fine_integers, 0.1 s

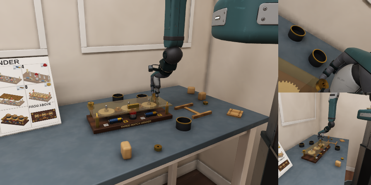R 354 -390 83, 10 2 -100, 47 -88 3, 6, tips 6 31 123, 17 61 125, 6 45 62. Base. Camera 197 525 385, 23 -92 -31, -97 -25 1
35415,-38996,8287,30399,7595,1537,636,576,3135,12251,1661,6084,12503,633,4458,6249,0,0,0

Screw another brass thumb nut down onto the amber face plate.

35074,-39214,8376,30457,7327,1536,0,1376,4335,12051,1761,4984,12203,633,4463,6243,14,0,10
